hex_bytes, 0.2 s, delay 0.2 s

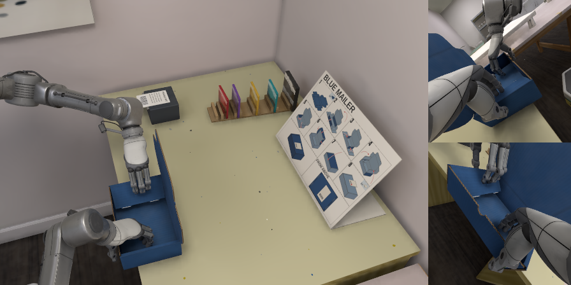R -238 1053 629, -4 100 -5, 77 6 64, 79, tips 11 4 134, 25 98 135, 7 99 135, -11 99 131. L -232 1011 826, 6 98 -18, -28 19 94, 35, tips 14 -26 134, 25 -76 136, 6 -77 135, -11 -76 131. Base. Camera 1074, 0 71 71, 100 -1 0

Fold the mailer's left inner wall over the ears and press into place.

8008008008008008002C880080080080080080080080080080080080080380489E6FE7F7806B208027D28027FD8237F98008008008008337FF800800800
